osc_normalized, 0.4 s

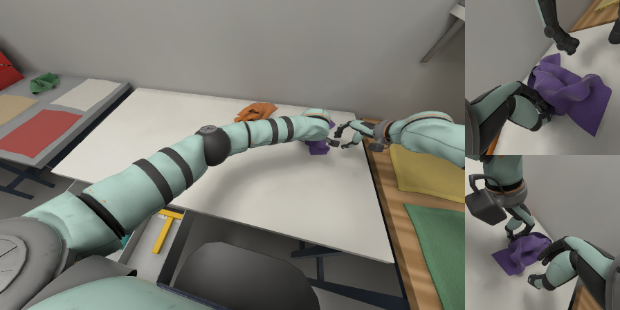R 591 -237 883, 7 19 -98, 90 41 14, 30, tips 13 18 104, 18 60 105, 3 60 105. L 622 -127 830, 7 0 -100, -99 11 -7, 4, tips 14 -34 101, 18 -48 103, 4 -54 104. Base. Head 15 45. Camera 162 19 1312, 54 18 -82, 25 -97 -5

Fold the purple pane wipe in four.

[0.000, 0.000, 0.000, 0.000, 0.000, 0.000, 0.25, 0.000, 0.000, 0.000, 0.000, 0.000, 0.000, 0.000, 0.000, 0.000, 0.000, 0.000, 0.000, 0.000, 0.000, 0.000, 0.83, -0.003, 0.004, 0.006, 0.000, -0.011, 0.008, -0.001, 0.012, 0.005, 0.000, 0.000, 0.000, 0.000, 0.000]
